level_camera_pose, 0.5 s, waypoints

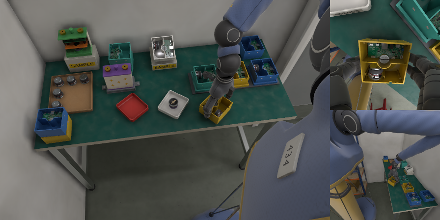R 203 930 594, 0 100 0, 67 0 74, 95, tips 0 -61 177, 15 56 178, -15 56 178. Base. Camera 980, -1 85 52, 100 1 0
R551732399500600500567500574095t500500500i500500500m500500500 B500500500

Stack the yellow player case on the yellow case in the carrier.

R556718409500600501596500527080t500516500i500488499m500488500
